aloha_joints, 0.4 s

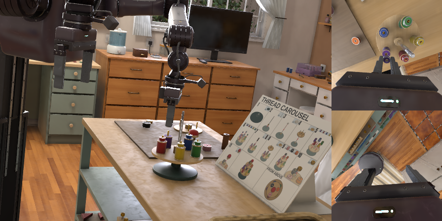R joints 6 127 -1 127 -69 32 131, 367 -354 339, -1 0 -100, 0 -100 0, 110. L joints 101 34 -113 107 -71 3 -7, 459 148 158, -1 0 -100, 20 -98 0, 20. Torso joints 816. Base. Camera 914 -1335 542, -30 93 -22, 94 33 13
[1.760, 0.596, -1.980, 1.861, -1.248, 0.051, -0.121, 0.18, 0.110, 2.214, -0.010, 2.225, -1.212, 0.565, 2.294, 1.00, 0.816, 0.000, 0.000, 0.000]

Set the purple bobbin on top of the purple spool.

[1.746, 0.595, -1.988, 1.850, -1.236, 0.039, -0.132, 0.00, 0.111, 2.213, -0.011, 2.225, -1.212, 0.566, 2.295, 1.00, 0.816, 0.000, 0.000, 0.000]
